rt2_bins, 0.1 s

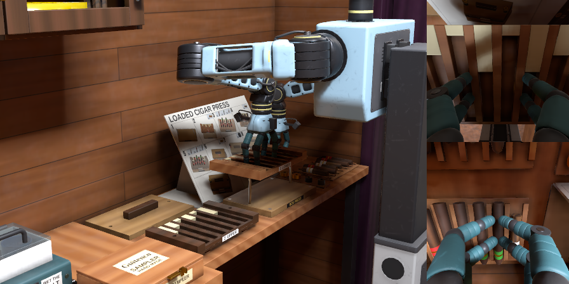R 504 -372 41, 0 0 -100, 1 100 0, 4, tips 19 -12 128, 19 8 127, -19 8 127, -19 -8 127. L 333 11 140, -1 1 -100, 0 -100 -1, 73, tips 19 44 131, 19 -46 131, -19 -46 131, -19 44 131. Base. Camera -542 1418 617, 58 -78 -25, -80 -60 -1

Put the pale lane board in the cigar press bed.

0 128 128 128 128 128 128 202 128 128 128 128 128 128 128 128 128 128 128 128 127 119 127 128 128 128 121 128 128 128 128 128 128 128 128 128 128 128 128 128 128 128
